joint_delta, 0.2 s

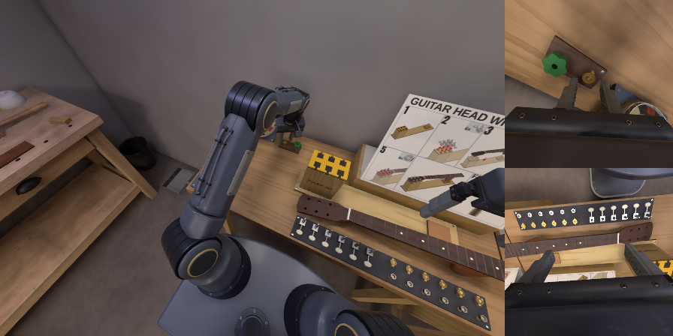R joints -21 -12 -6 98 -21 99 14, 297 -267 323, 0 0 -100, 0 100 0, 110. L joints -20 56 -22 65 -7 57 40, 630 152 46, 12 7 -99, -50 87 0, 34. Torso joints 506. Base. Camera 37 31 649, 51 25 -82, 44 -90 0

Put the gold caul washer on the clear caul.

L506514501503501482501466 B500500500
